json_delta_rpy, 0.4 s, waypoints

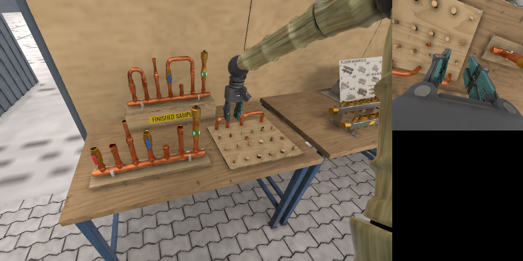R 797 -361 193, -1 0 -100, -3 100 0, 39. Base. Head -14 37. Camera 135 -22 651, 78 -19 -60, -24 -97 0

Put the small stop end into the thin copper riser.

{"arm": {"position": {"x": 22.9, "y": -98.1, "z": -110.9}, "rotation": {"roll": -0.2, "pitch": -0.3, "yaw": 0.0}}, "head": {"pan": 0.1, "tilt": 0.0}}
